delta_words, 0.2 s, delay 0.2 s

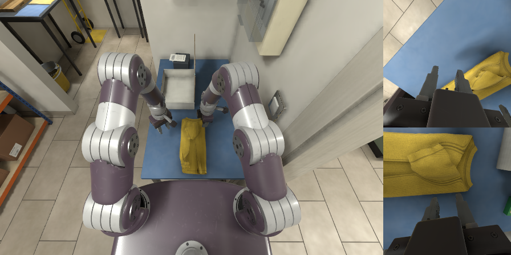R 68 744 501, -5 99 13, -16 -13 98, 36. L -143 721 442, 0 100 0, 79 0 62, 36. Base. Head 0 58. Camera 829, 0 85 53, 100 0 0

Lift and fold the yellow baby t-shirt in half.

R left 1 down 6 away 8 tipnear 1 cw 1 L right 8 down 6 away 21 cw 18 B500500500
